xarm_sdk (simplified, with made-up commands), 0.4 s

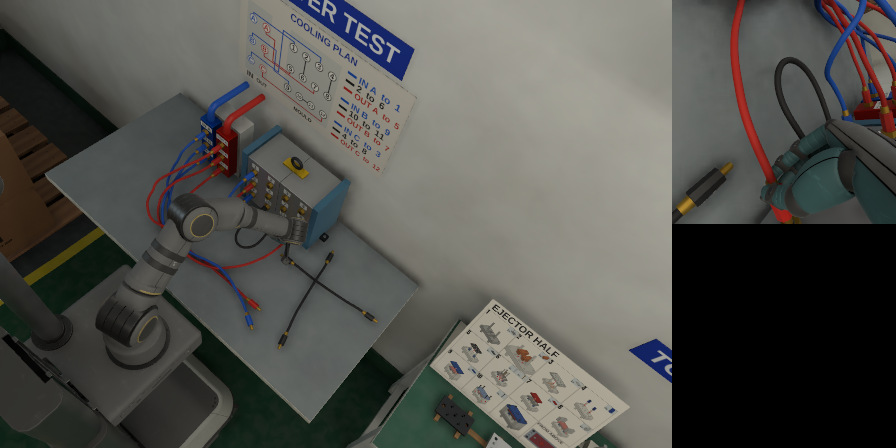R 555 -50 61, 38 -22 -90, -8 96 -27, 7, tips 14 29 105, 18 48 106, 4 50 105. Base. Camera -75 -430 1392, 50 19 -84, 61 -77 19
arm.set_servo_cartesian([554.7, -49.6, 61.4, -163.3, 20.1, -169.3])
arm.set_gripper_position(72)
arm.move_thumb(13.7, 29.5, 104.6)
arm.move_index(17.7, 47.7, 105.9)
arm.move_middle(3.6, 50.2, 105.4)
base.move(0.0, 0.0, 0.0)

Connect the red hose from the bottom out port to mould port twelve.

arm.set_servo_cartesian([558.7, -49.5, 60.9, -163.4, 20.3, -169.4])
arm.set_gripper_position(0)
arm.move_thumb(14.0, 45.6, 98.6)
arm.move_index(16.8, 35.5, 100.8)
arm.move_middle(3.8, 44.3, 102.7)
